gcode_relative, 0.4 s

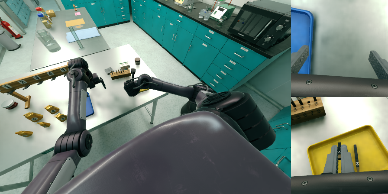R 539 -233 50, 64 -38 -67, -51 -86 0, 5. L 625 17 53, 1 1 -100, 1 -100 -1, 110. Camera 114 -41 581, 45 -30 -84, -56 -83 0

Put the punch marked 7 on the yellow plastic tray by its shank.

T1 G91 G1 X0.2 Y1.0 Z-5.4 A0.1 B0.1 C-0.5 S6.9
